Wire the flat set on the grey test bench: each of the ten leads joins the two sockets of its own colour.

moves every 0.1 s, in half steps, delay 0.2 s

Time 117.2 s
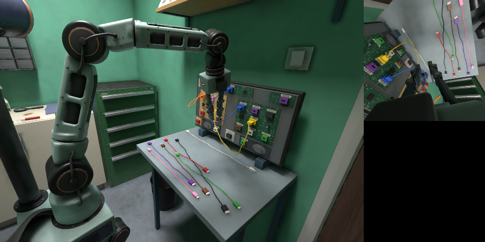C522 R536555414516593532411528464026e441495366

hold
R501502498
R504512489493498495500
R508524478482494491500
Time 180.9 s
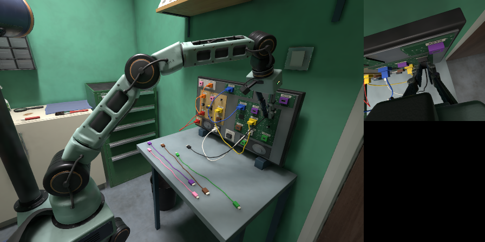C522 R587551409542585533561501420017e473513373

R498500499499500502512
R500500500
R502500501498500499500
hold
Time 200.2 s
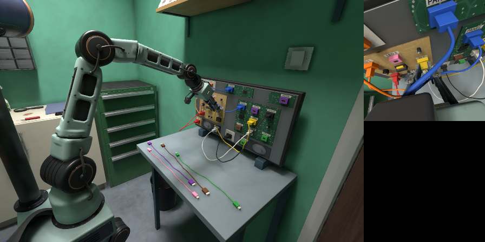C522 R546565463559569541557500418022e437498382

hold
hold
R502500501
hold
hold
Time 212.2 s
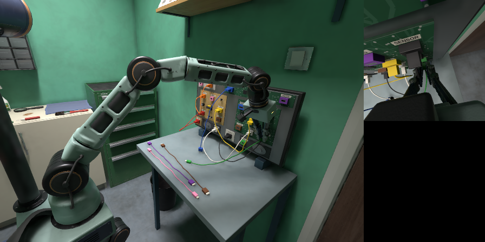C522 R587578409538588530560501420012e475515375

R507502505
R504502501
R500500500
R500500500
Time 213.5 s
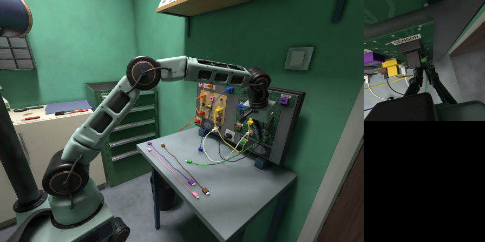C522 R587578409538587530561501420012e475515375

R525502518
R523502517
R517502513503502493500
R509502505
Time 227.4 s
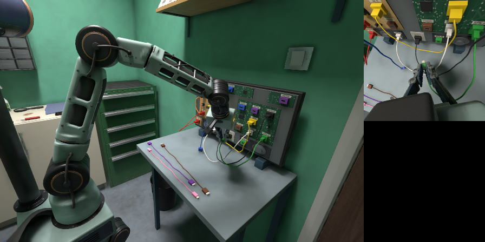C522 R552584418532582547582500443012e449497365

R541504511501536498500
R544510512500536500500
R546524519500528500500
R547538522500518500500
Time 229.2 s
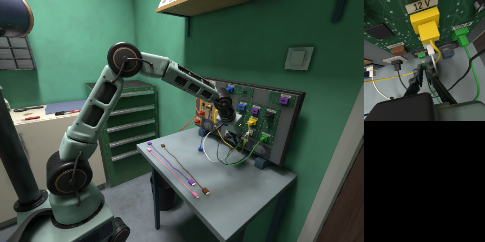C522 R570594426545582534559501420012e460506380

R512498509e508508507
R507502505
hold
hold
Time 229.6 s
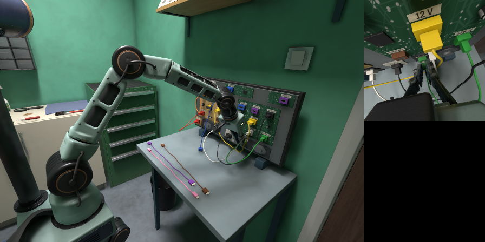C522 R572594428545582534559500420012e461508381

R510502508
R515502512
R518502513
R518502513
R517502513
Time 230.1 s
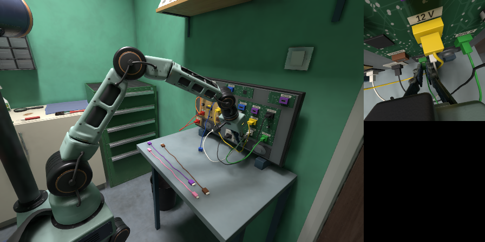C522 R573594429545583534559501420012e462509382

hold
R512502509504500495500
R505502504
R500502500
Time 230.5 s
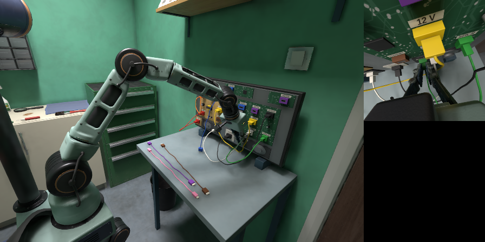C522 R573594429544583533559501420012e463509383

R497500497
hold
hold
R498500499500500500512
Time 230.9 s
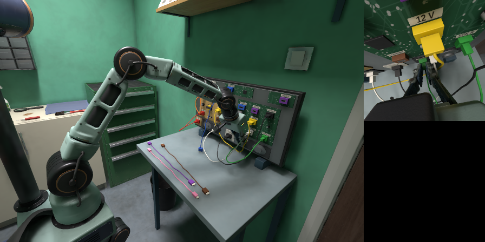C522 R573594429546582535559501420012e462508381

R500500500
hold
hold
hold
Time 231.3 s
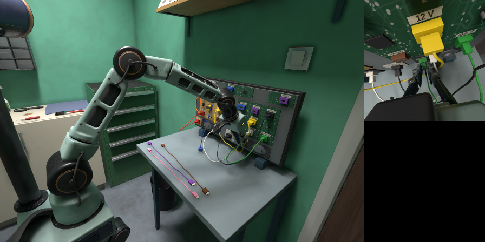C522 R573594429546582535559501420024e462508381

hold
hold
hold
R486478491
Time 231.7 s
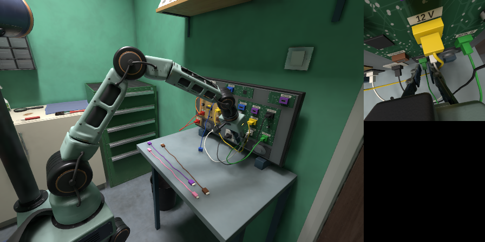C522 R573594429546582535559501420024e462508381

R470452478
R457432467
R452430463499500502513
R442440472496498500500
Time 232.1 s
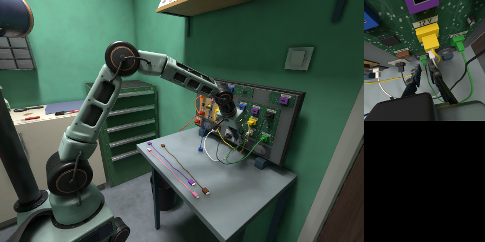C522 R566584423546582535559501420024e455503377

R439462486492494499500
R446486501486484497500
R457504507479478494500
R463512512475476493500
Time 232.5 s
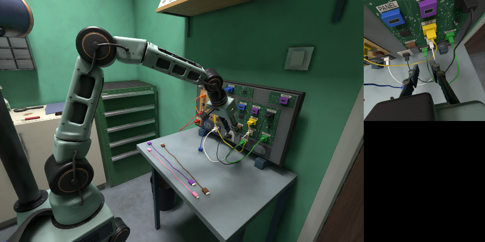C522 R555577421546583533564495423037e443497370

R465510513475474493500
R469510510475474493500
R468512511474474495500
R468510511475476493500
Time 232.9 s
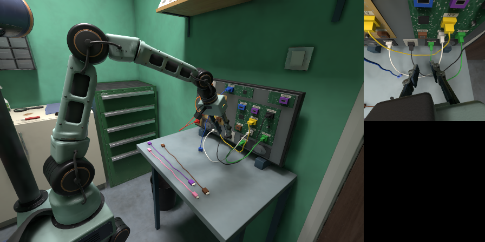C522 R547579423545586526576478439037e439496370

R470510510475476493500
R471510508475474493500
R473512509475474493500
R471510508475476493500
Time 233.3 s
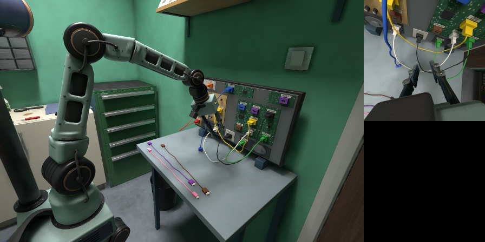C522 R541581425546587518584464460037e436495371

R473510509477476493500
R473512509477474493500
R473512509475474493500
R473510509475476493500
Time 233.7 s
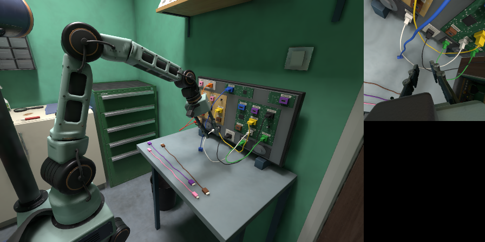C522 R535584427548587511587454485037e434495371

R473512509475476493500
R473512509475476493500
R473514509475476493500
R473514509475474493500
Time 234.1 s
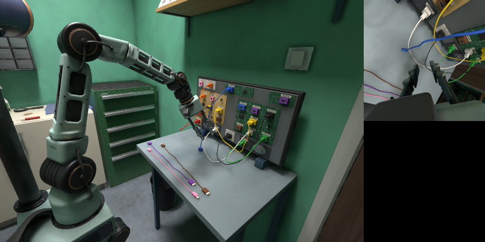C522 R529586429552586503585448510037e432495373

R475514510477474493500
R475516510477476493500
R475516510475476493500
R476518512475474493500
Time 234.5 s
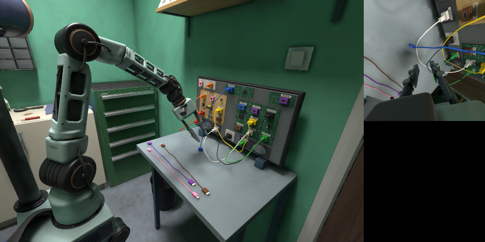C522 R523589431556583498578448536037e430495374

R478520513475476493500
R480522518475476493500
R486522520477474493500
R492524522477474493500
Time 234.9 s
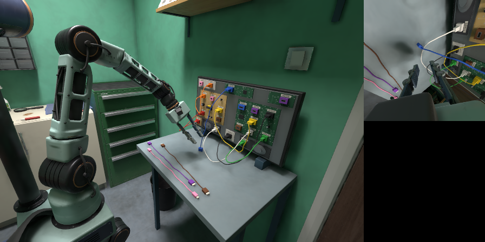C522 R518594435562578494566453559037e429496378

R495524526475476493500e493514540
R498524527475476493500
R503524527477476493500
R505526527477476493500
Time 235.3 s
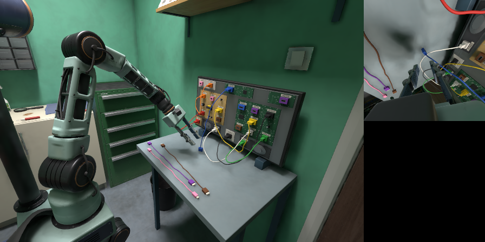C522 R517599440567574492550463578037e428499386

R505526527479478494500
R505526521487484495500
R506522513493490497500
R504512506
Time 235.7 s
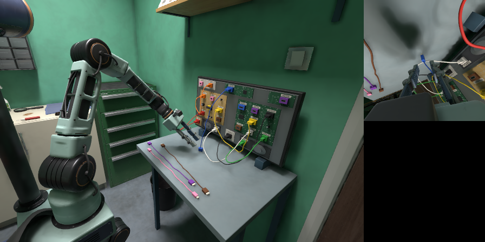C522 R518605446572569492536474590037e429503394

R501504503
hold
R500500500
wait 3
R503506499500500500486
R507512498
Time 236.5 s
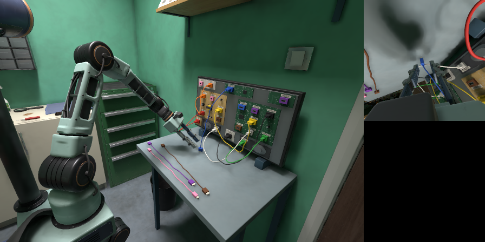C522 R519606446572569492534475591037e429504396

R512516496
R513518494502500501500
R515520493
R515518493
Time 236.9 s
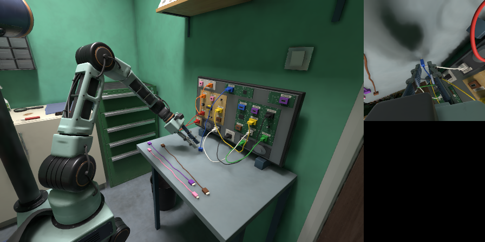C522 R520609446572569492534475591023e430505398

R513514494
R510510495
R507506498
R503502499
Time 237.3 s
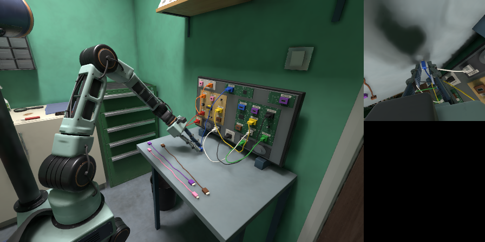C522 R523613445572569493534474590023e431506400

hold
R500500500500500500477
hold
hold
hold
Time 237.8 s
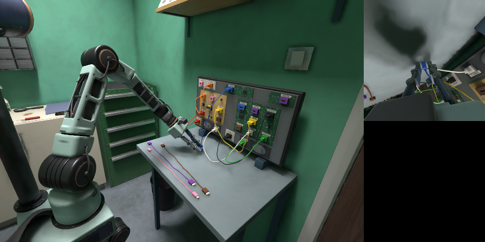C522 R524613444572569493534474591021e431506400

hold
hold
hold
hold
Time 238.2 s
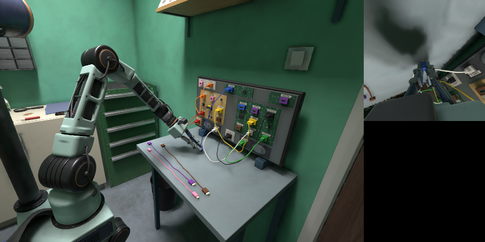C522 R524613444572569493534475591010e431506400

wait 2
R490478503504502501500
R481456506507506505500
R480444503514514509500
R484444503518522513500
R489444500522524517500
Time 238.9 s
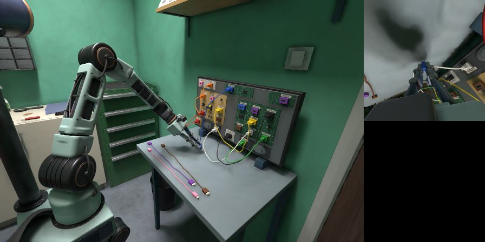C522 R521607445570571493538472588010e431503394

R491446501522524517500
R492450499521524519500
R492450499521524519500
R495452496522524517500
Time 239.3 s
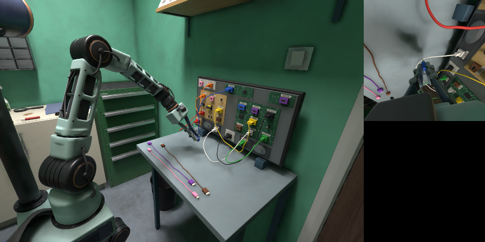C522 R519595445559580494556464574010e432499385

R497452497522524517500
R496454499521524519500
R497454497521524519500
R498458495521524519500
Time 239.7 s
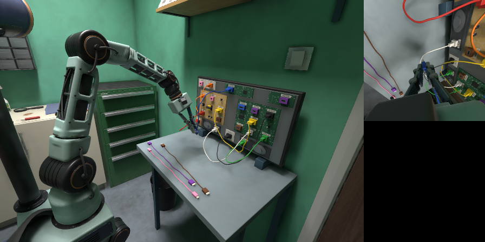C522 R518583444545589498576462554010e433497380

R498458495521522519500
R498456495521522519500
R498458495521522519500
R500460494521524519500
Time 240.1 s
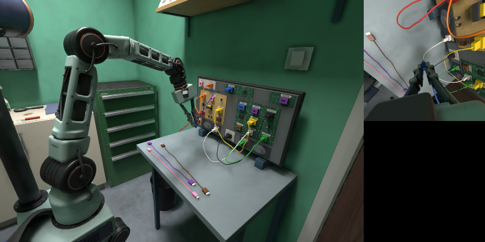C522 R517574443534594505587466536010e434496376

R500460494521524519500
R500458494521522519500
R501460492520522520500
R501462492522522521500
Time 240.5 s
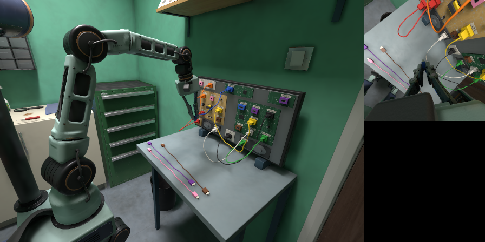C522 R517565442523596516596475515010e436495373

R501462492522522521500
R502460490521522519500
R503462493520520520500
R503464493522520521500
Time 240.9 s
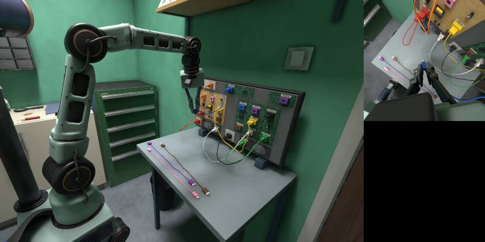C522 R517556440512595529599489496010e437495370

R504464491522522521500
R504464489520520520500
R504464489522520521500
R506466489522520521500
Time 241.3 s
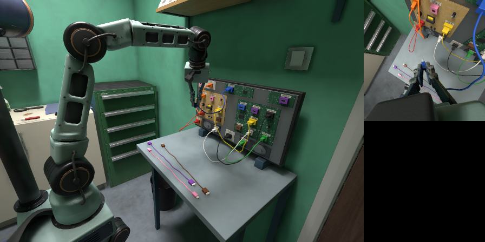C522 R517548438503590543598507479010e439495368

R508464490522520521500
R510466491521520523500
R511468487521520523500
R516468487522518521500
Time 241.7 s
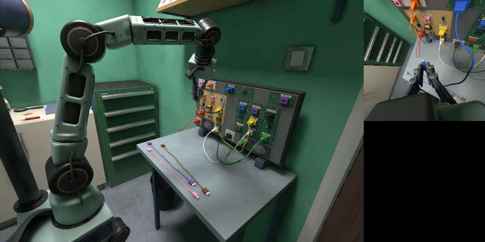C522 R519540436496582557591526468010e441495365

R518468487522518521500
R524474488521520523500
R528480487521520523500
R535488487522518521500
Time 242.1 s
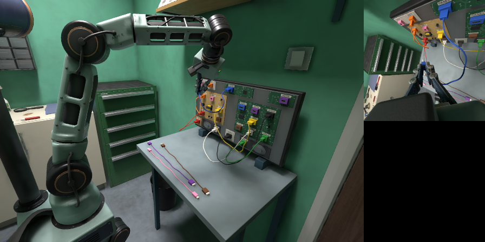C522 R522533433493571570579547461010e443496364

R538496489524518522500
R538504491524518522500
R540510491521518523500
R539516493521518523500e527510508
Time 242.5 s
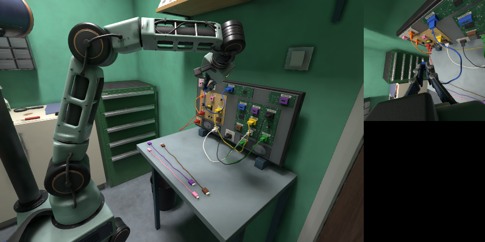C522 R530531430493556582564566461010e449497363

R539522493524518522500
R538524495524516522500
R541526494523516524500
R537528497523518524500
